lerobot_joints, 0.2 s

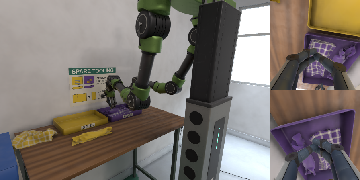R joints -8 18 80 -4 -58 -161, 647 -132 917, 1 15 -99, -99 13 1, 0, tips 0 0 142, 12 2 145, -12 1 145. L joints -11 8 98 -2 -66 -161, 575 104 951, 0 -18 -98, 100 7 -2, 0, tips 0 5 144, 12 -4 146, -12 -4 146. Torso joints 736. Base. Camera -430 777 1344, 73 -66 -21, -66 -75 4
{"right_j1.pos": -7.5, "right_j2.pos": 18.0, "right_j3.pos": 79.5, "right_j4.pos": -3.9, "right_j5.pos": -57.6, "right_j6.pos": -160.8, "right_grip.pos": 0, "right_thumb_x.pos": 0.0, "right_thumb_y.pos": -0.3, "right_thumb_z.pos": 142.0, "right_index_x.pos": 11.5, "right_index_y.pos": 2.0, "right_index_z.pos": 144.7, "right_middle_x.pos": -11.5, "right_middle_y.pos": 1.2, "right_middle_z.pos": 144.9, "left_j1.pos": -11.0, "left_j2.pos": 8.2, "left_j3.pos": 98.3, "left_j4.pos": -2.1, "left_j5.pos": -66.2, "left_j6.pos": -161.0, "left_grip.pos": 0, "left_thumb_x.pos": 0.0, "left_thumb_y.pos": 4.8, "left_thumb_z.pos": 144.0, "left_index_x.pos": 11.5, "left_index_y.pos": -3.7, "left_index_z.pos": 146.5, "left_middle_x.pos": -11.5, "left_middle_y.pos": -4.0, "left_middle_z.pos": 146.4, "t1.pos": 735.5, "forward.pos": 0.0, "left.pos": 0.0, "turn_left.pos": 0.0}

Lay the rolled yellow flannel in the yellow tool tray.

{"right_j1.pos": -6.2, "right_j2.pos": 15.4, "right_j3.pos": 87.0, "right_j4.pos": -2.9, "right_j5.pos": -62.6, "right_j6.pos": -162.7, "right_grip.pos": 0, "right_thumb_x.pos": 0.0, "right_thumb_y.pos": 10.7, "right_thumb_z.pos": 135.0, "right_index_x.pos": 11.5, "right_index_y.pos": -8.5, "right_index_z.pos": 139.2, "right_middle_x.pos": -11.5, "right_middle_y.pos": -10.3, "right_middle_z.pos": 139.4, "left_j1.pos": -11.0, "left_j2.pos": 8.2, "left_j3.pos": 98.3, "left_j4.pos": -2.1, "left_j5.pos": -66.2, "left_j6.pos": -161.0, "left_grip.pos": 0, "left_thumb_x.pos": 0.0, "left_thumb_y.pos": 4.3, "left_thumb_z.pos": 143.5, "left_index_x.pos": 11.5, "left_index_y.pos": -2.0, "left_index_z.pos": 145.7, "left_middle_x.pos": -11.5, "left_middle_y.pos": -2.0, "left_middle_z.pos": 145.6, "t1.pos": 735.5, "forward.pos": 0.0, "left.pos": -0.1, "turn_left.pos": 0.0}
